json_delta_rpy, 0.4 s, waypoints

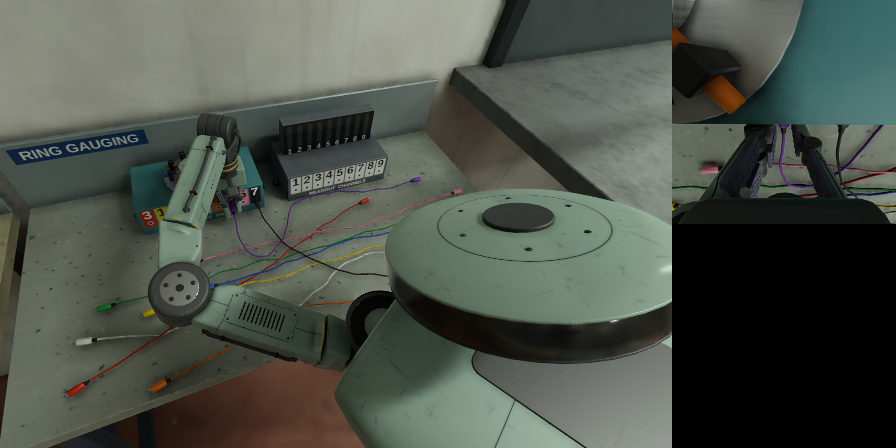R 741 -111 58, 1 0 -100, -51 -86 0, 17. Base. Camera 168 288 792, 34 -55 -76, -80 -60 8

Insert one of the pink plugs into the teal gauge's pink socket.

{"arm": {"position": {"x": -2.3, "y": 1.2, "z": 6.5}, "rotation": {"roll": 0.0, "pitch": 0.4, "yaw": 0.3}, "grip": 0.19}, "base": {"forward": -0.4, "left": 0.3, "turn_left": 0.0}}
